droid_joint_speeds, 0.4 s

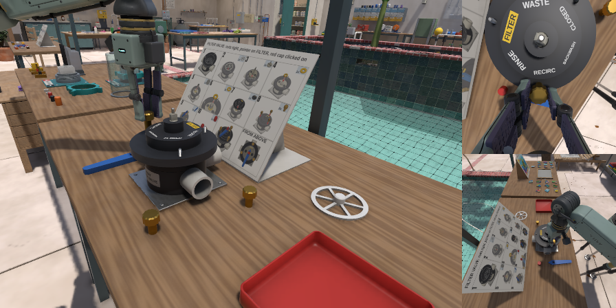R joints -76 117 65 110 56 102 -156, 604 79 149, -1 0 -100, -93 -37 0, 25. Torso joints 567. Camera 395 -466 331, 56 69 -45, 79 -62 3

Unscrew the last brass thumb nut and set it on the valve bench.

[0.05, -0.03, -0.09, -0.07, 0.00, 0.13, -0.03, 0.84, 0.000]
